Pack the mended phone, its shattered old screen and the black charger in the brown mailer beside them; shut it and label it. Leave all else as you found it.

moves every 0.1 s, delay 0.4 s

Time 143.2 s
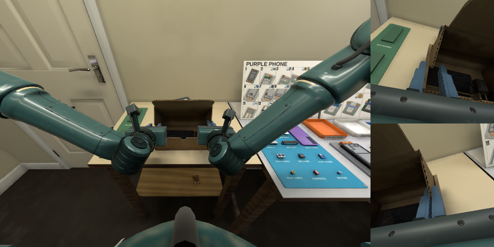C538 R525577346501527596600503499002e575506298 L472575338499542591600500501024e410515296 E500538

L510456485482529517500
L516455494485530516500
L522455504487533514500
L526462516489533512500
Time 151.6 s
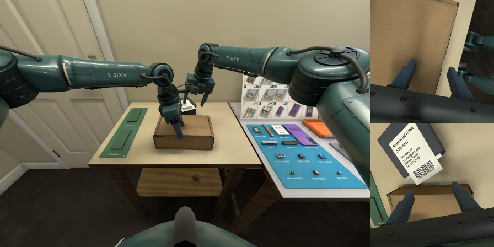C538 R512572377479596518598520510073e564520306 L496581338526596495498496400059e419519301 E500538

R494501499519470484500 L485473506505499501500
R492500499519470484500 L476474511504499502460
R491501499518471484500 L466483518502499504460e489491492
R490501499518471484500 L458490524501500506461
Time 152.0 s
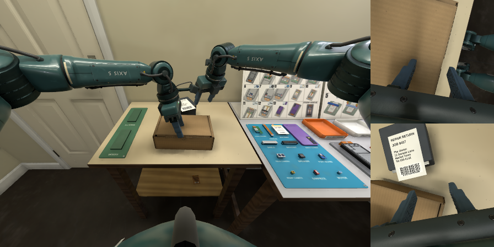C538 R521570377482592534589500546059e579516301 L495580337526597495498495400059e419520301 E500538

R490500498519471484500e504492495 L453494526501500507500
R490500498519471484500e504492495 L453495526500500507500
R489500498519470484500e504495496 L455494525500500506500
R489500498518472485500 L460495522500500506500
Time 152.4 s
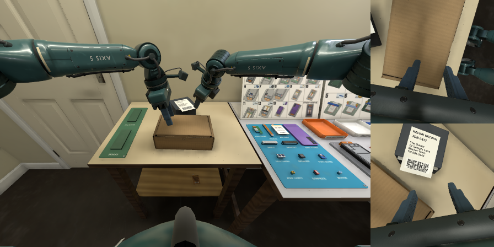C538 R517571377485584552556464574060e581513299 L484570343521598500500500400041e414515298 E500538

R489500497516474486500 L469497517500500505500
R490500497514476487500 L480498511500500503500
R493501498511483490500 L490499505
R496501499507489494500
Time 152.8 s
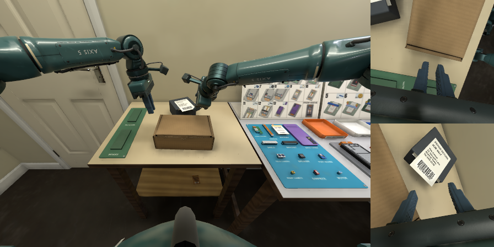C538 R513570376477571567510434574060e583510297 L464568354513599500500500400015e411515296 E500538

R498500499503495498500
hold
R500500500500500500500 L500500501
hold
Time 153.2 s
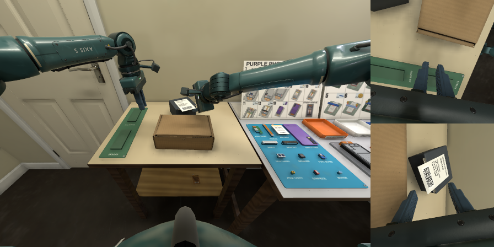C538 R509571375468562571477422558060e585510297 L457567358509600500500500400015e411516296 E500538

L500500500
R499501501
R496506508
R492512515
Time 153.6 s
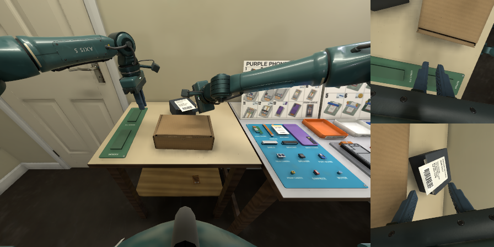C538 R509570375467562571474421556060e586511296 L457567358509600500500500400015e411516296 E500538

R491515517
R491514516e485509509
R493511514e486508508
R495509511e489507506
R498506506
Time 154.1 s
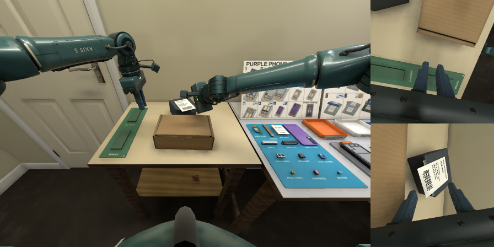C538 R507573378467562571474421556060e583513299 L457567358509600500500500400015e411516296 E500538

hold
hold
R500499500500501500460
R500499500500501500460
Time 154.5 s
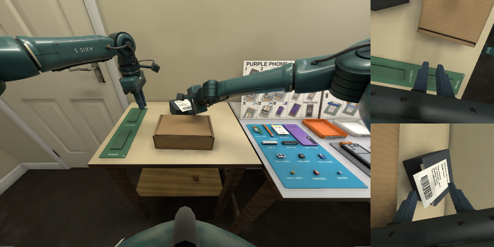C538 R504578384467562571474421556060e578517302 L457567358509600500500500400015e411516296 E500538

R500500500500500500460
R500500501500500500460
R499499503501500500461
hold
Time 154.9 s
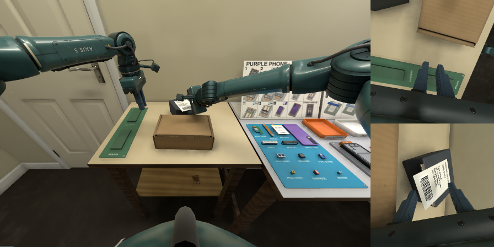C538 R504579384467562571474421556056e577517302 L457567358509600500500500400015e411516296 E500538

hold
hold
hold
hold
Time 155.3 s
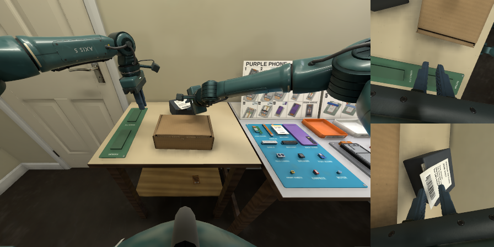C538 R504578384467562571474421556020e577517302 L457567358509600500500500400015e411516296 E500538

hold
hold
R501492497
R502481496
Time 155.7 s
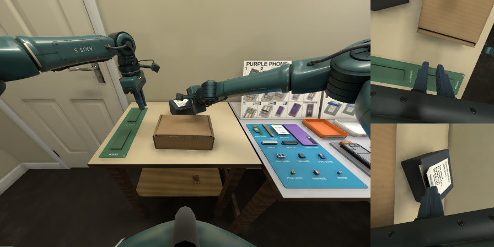C538 R503578385467561572475421555000e577517302 L457567358509600500500500400015e411516296 E500538

R503472494
R503470494499500500500
R503467490e506478487
R504465483499502500500
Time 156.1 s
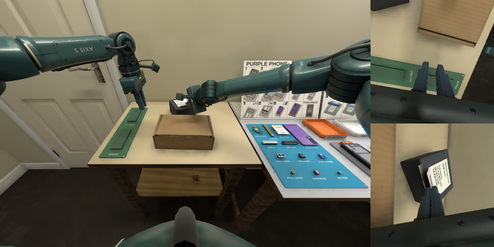C538 R503577385467561572475421555000e577516302 L457567358509600500500500400015e411516296 E500538

R502473474500508500500
R497488465500513500500
R492498458500518499500
R491503453500521499500
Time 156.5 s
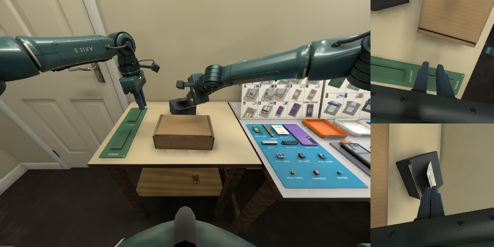C538 R505564381467562571475421556000e579508298 L457567358509600500500500400015e411516296 E500538

R491505453501521500500e468480494
R492506459500519500500e467484495
R494509472500513500500e474492498
R497512484500507500500
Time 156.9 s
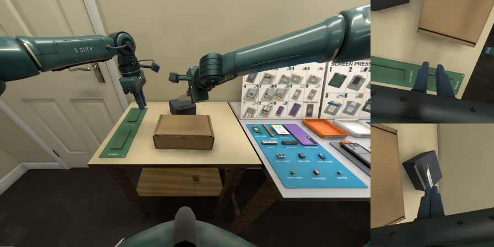C538 R504557367480562576485422560000e578499292 L457567358509600500500500400015e411516296 E500538

R499508494500503500500
hold
hold
R500500500
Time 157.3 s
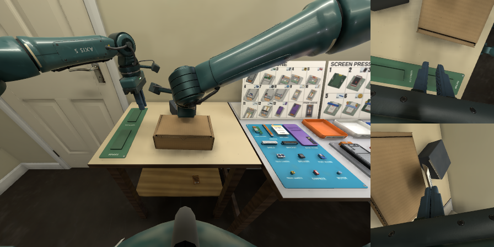C538 R501560350500562579501421562000e566493290 L457567358509600500500500400015e411516296 E500538

R500501499 L502500500
R499507497 L513502500501500501500
R498514495 L527503501501501502500
R499517491 L541504501501501503500
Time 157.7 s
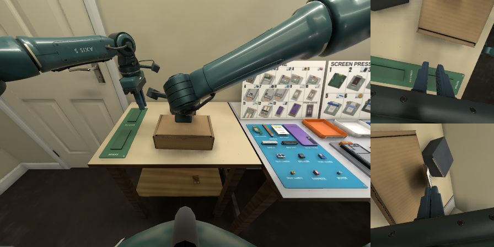C538 R500562349502562579502421562000e564493291 L457567358509600500500500400015e411516296 E500538

R499517489 L548505501501501503500
R499516488 L552506500501501503500e541498511
R500516489 L553506501501501502500e545499510
R500517490 L550505501502501502500
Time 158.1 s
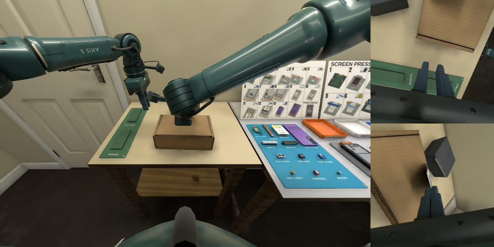C538 R500565348502562579502421562000e563494292 L462568358507600501499501400015e414515298 E500538

R500518492 L544507500502501502500
R499517493 L533515500501501502500
R500515495 L520523501
R500510496 L509525501
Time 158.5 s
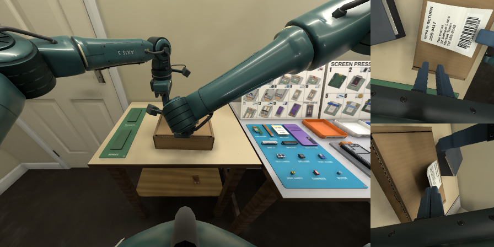C538 R500572343502562579502421562000e561496293 L484570359503600502498502400015e432515303 E500538

R500507499 L502523500
L500518500
R500503500498500500511 L499514500
L499510501
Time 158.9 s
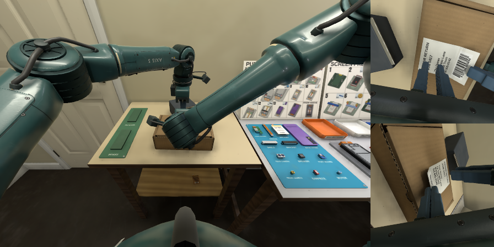C538 R499578340502561579502421561000e558499296 L498576359500600503497503400015e445519305 E500538

R500501500
hold
hold
hold
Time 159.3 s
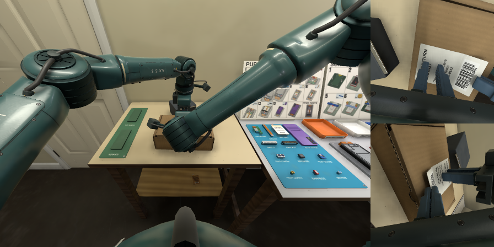C538 R500579340502561579502421561003e558500296 L499582359500600504497504400015e445522307 E500538

R499499490
R500496481e498491493
R505492479498500500500
R513489484496500501540
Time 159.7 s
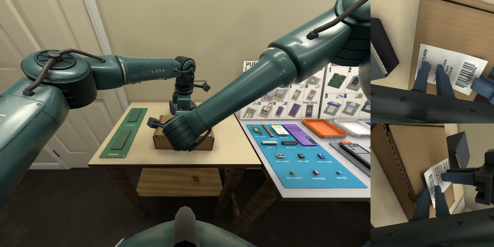C538 R500579340502561579502421561011e558500296 L499582359500600503497503400015e445522307 E500538

R525488489493500503540
R536486493491499504540 L499508500
R542484495489499504540e564493477 L499503497
R544483494488499504540e565497470 L499497493
